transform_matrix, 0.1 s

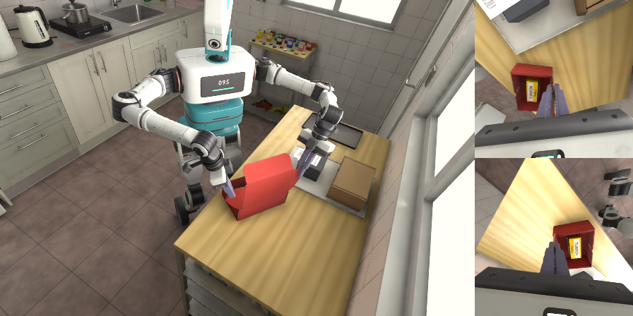R 573 -133 178, 10 36 -93, -95 31 1, 2. L 570 161 177, 11 -35 -93, 94 33 -1, 8. Base. Camera 1111 -421 932, -64 35 -69, 41 91 8
right matrix: -0.292 -0.951 0.103 0.573 -0.882 0.310 0.356 -0.133 -0.370 0.013 -0.929 0.178; gripper: 0.002
left matrix: -0.311 0.944 0.113 0.570 0.877 0.331 -0.348 0.161 -0.366 -0.009 -0.931 0.177; gripper: 0.008
base: 0.000 0.000 0.000

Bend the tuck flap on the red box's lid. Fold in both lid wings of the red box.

right matrix: -0.500 -0.847 0.179 0.564 -0.786 0.531 0.317 -0.129 -0.363 0.018 -0.931 0.178; gripper: 0.004
left matrix: -0.507 0.840 0.191 0.560 0.780 0.542 -0.312 0.156 -0.366 -0.009 -0.931 0.177; gripper: 0.005
